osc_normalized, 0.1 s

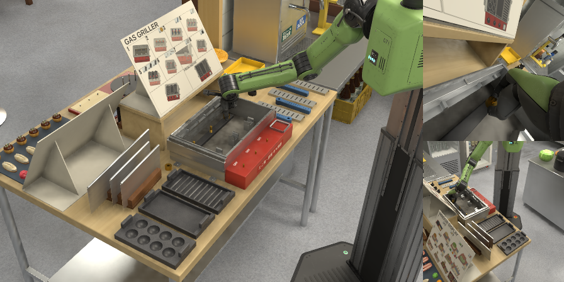R 361 -523 869, 0 -1 -100, -48 -88 1, 10, tips 12 29 123, 15 63 125, 6 45 63, -10 43 56. Base. Camera 1017 1040 2008, -28 -75 -60, -94 35 0

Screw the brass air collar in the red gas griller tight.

[-0.002, 0.001, -0.002, -0.005, 0.009, -0.089, 1.00, 0.000, 0.000, 0.000, 0.000, 0.000, 0.000, 0.000, 0.000, 0.000, 0.000, 0.000, 0.000, 0.000, 0.000, 0.000]
